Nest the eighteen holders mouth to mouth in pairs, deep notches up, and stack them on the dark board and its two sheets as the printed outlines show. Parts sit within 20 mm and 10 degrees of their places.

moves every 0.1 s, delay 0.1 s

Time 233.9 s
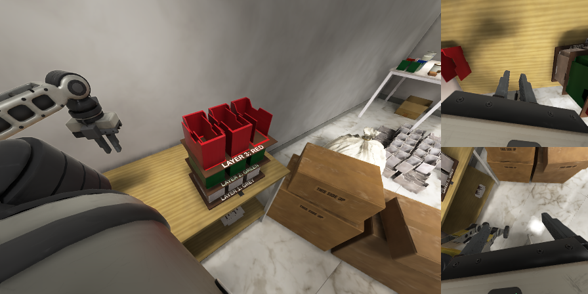C543 R606562214512592537595500470110e585542130 L404591333501600500594499534021e384542264 E538543

L450523481500461501500e502508471
L450522482500461501500
L451522482500462500500
L451521482500462500500
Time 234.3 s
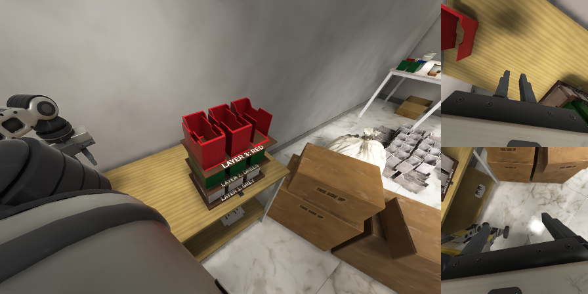C543 R606562214512592537595500470110e585542130 L385600325500600500565500576021e385545254 E538543

L452521482500461500500e504511488
L452522482500461501500e504513493
L452522482500461501500e503512497
L452522482500461501500
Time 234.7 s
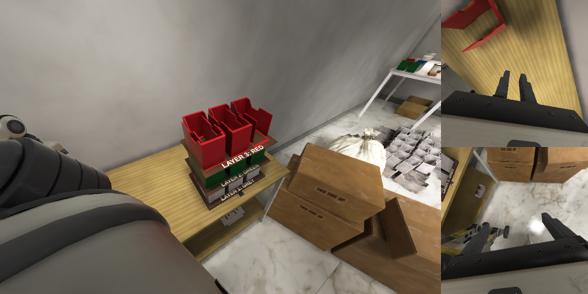C543 R606562214512592537596500470110e585542130 L362610317500600500504500600021e387550249 E538543

L453522482500462500500
L455522484500464500500
L461523487500473501500
L470523490500484501500
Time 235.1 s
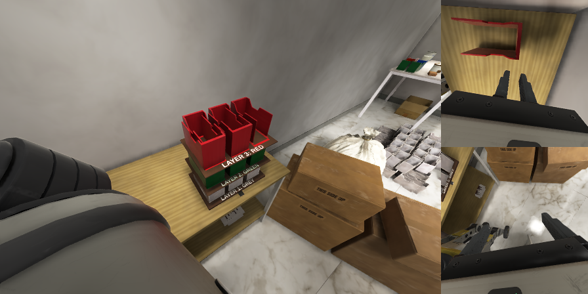C543 R606562214512592537596500470110e585542130 L343620309501600500454500589021e387554254 E538543

L482518495500493501500
L492512498
L498507500
hold
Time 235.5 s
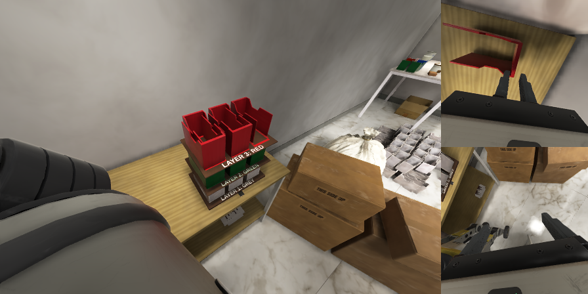C543 R606562214512592537595500470110e585542130 L338626307500600500449500586021e387556258 E538543

L500501501
hold
hold
hold
L499510499
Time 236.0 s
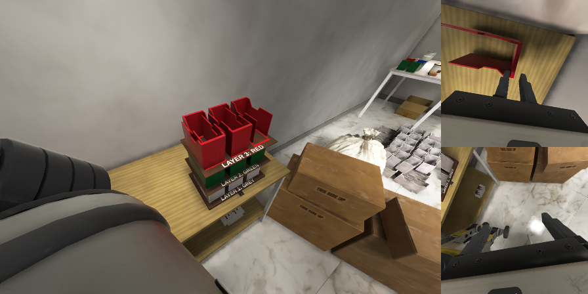C543 R606562214512592537595500470110e585542130 L338626308500600500449500586021e388556258 E538543

L498519497
L498523498
L499521500
L500515500
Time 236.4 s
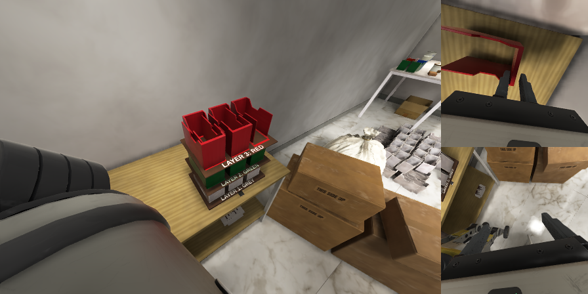C543 R606562214512592537595500470110e585542130 L337634307500600500449500586021e389559260 E538543

L500509500
L500504500
L500502500
L500501500
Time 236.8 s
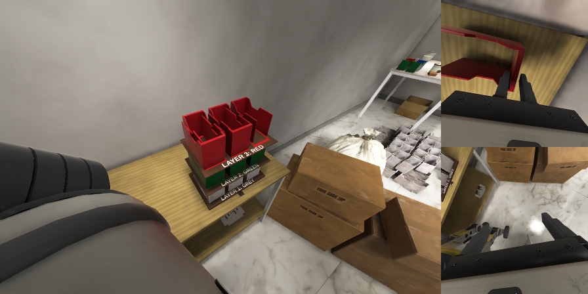C543 R606562214512592537595500470110e585542130 L337637307500600500449500586021e390561262 E538543

L500501500
L500500500500500500479
L500500500
hold
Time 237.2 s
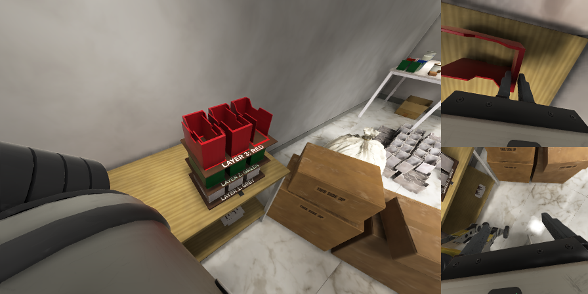C543 R606562214512592537595500470110e585542130 L337638307500600500449500586008e390561263 E538543

hold
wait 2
L503484502
L509467505501500500500
L523458513503500499500
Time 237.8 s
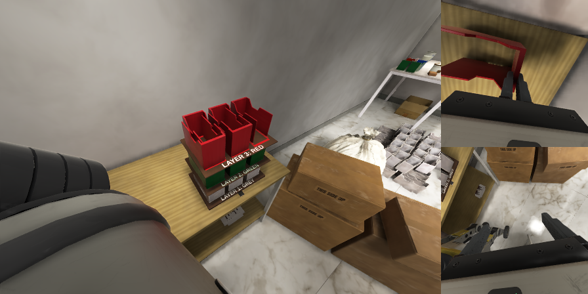C543 R606561214512592537595500470110e585542130 L338633308500600500449500586008e389559258 E538543

L536457521505499498500
L544458527507500498500
L548461528508500498500
L550462528508500498500
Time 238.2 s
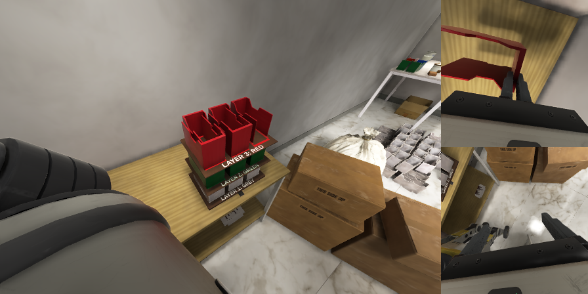C543 R606562214512592537595500470110e585542130 L354615317501600509449493586008e388555248 E538543

L550462528507501498500
L550463528507505499500
L551462527507509500500e499499506
L552462525507511501500e498499509
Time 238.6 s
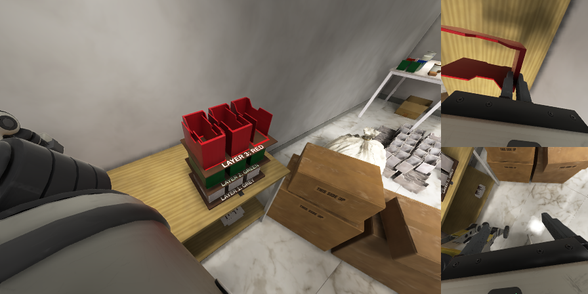C543 R606562214512592537595500470110e585542130 L372601327503598518451485586008e388554247 E538543

L552462523507512501500e497497513
L552462521506516503500e495492519
L552461519505522505500e494488524
L552462516503528507500e495487533
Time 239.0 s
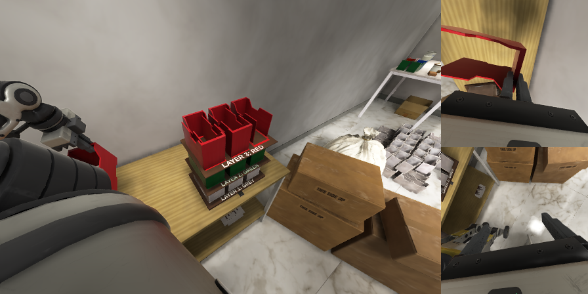C543 R606562214512592537595500470110e585542130 L398583338505596528473474593008e386551256 E538543

L552462515502531508500e496483539
L553462515502532509500e499481546
L553462515502532510500e501473547
L553462515502532510500
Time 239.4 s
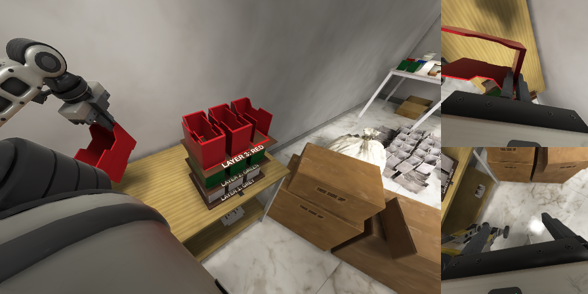C543 R606562214512592537595500470110e585542130 L421566345505596529521470593008e385542274 E538543

L553463514501532509500
L553463514502532509500
L554465514502532510500
L557469513502533510500
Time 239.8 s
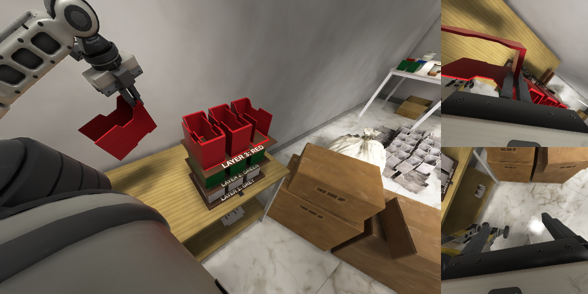C543 R606562214512592537595500470110e585542130 L441552350506596529561474575008e390535292 E538543

L560474512502533509500
L563481510502533509500
L564487508502533510500e547481541
L565492506501533510500e548482535
